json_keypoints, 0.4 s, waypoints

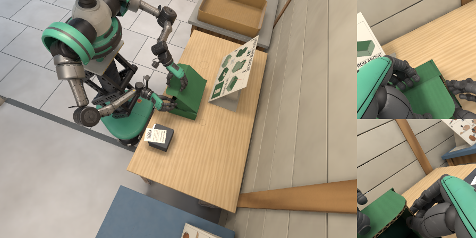R 504 -123 925, 87 41 -27, 47 -84 25, 2, tips 16 36 125, 18 56 127, 4 51 123, -12 50 120, -28 50 109. L 483 -67 996, 6 -26 -96, -100 -2 -6, 56, tips 15 -11 124, 21 -82 125, 4 -82 126, -13 -83 122, -27 -85 109. Base. Camera 635 -632 1840, -7 42 -91, 94 34 8
{"right": {"points": [399.9, -172.5, 957.3, 499.1, -114.0, 921.7, 509.8, -132.9, 927.3], "thumb": [15.7, 36.5, 125.2], "index": [18.0, 56.5, 126.7], "middle": [3.9, 51.4, 123.5], "ring": [-12.0, 49.8, 120.2], "little": [-27.6, 49.6, 109.1]}, "left": {"points": [475.9, -35.8, 1111.8, 445.4, -67.6, 993.8, 521.3, -65.7, 998.2], "thumb": [15.3, -11.0, 124.5], "index": [21.3, -82.3, 125.3], "middle": [3.6, -81.8, 125.6], "ring": [-12.6, -83.0, 121.7], "little": [-27.5, -85.2, 109.4]}, "base": [0.0, 0.0, 0.000]}

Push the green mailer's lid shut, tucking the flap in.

{"right": {"points": [378.8, -180.0, 961.8, 474.6, -115.5, 924.4, 491.8, -146.1, 933.5], "thumb": [15.6, 28.8, 125.2], "index": [17.6, 67.0, 125.8], "middle": [3.3, 62.4, 124.6], "ring": [-12.0, 62.4, 121.2], "little": [-28.6, 63.2, 109.1]}, "left": {"points": [475.4, -35.8, 1107.9, 444.8, -67.6, 990.0, 521.2, -65.4, 994.4], "thumb": [15.4, -11.1, 124.5], "index": [21.4, -82.8, 125.5], "middle": [3.6, -82.0, 125.6], "ring": [-12.6, -83.1, 121.8], "little": [-27.1, -84.4, 109.3]}, "base": [0.1, -0.1, 0.000]}
